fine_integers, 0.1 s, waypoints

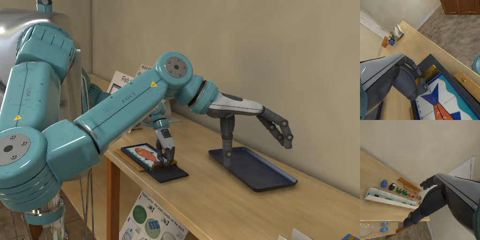R 411 -479 333, 36 -22 -91, 89 -21 40, 96, tips 15 -12 123, 21 106 124, 4 106 125. L 426 118 30, 0 0 -100, -27 96 0, 2, tips 19 -34 107, 20 -58 108, 7 -45 63. Base. Camera 57 -991 572, 34 89 -29, 94 -33 7
41122,-47937,33294,21617,16600,2118,9600,1507,-1204,12307,2120,10566,12424,406,10634,12532,42610,11809,3019,-4284,31101,67,185,1866,-3432,10671,1951,-5763,10824,681,-4471,6250,0,0,0

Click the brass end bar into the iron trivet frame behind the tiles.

41112,-47885,33244,21615,16599,2120,9600,1500,-1198,12309,2123,10560,12426,403,10630,12534,42571,12148,1878,-4371,31037,22,0,1943,-4231,10299,1943,-5043,10397,681,-4473,6241,9,-67,0
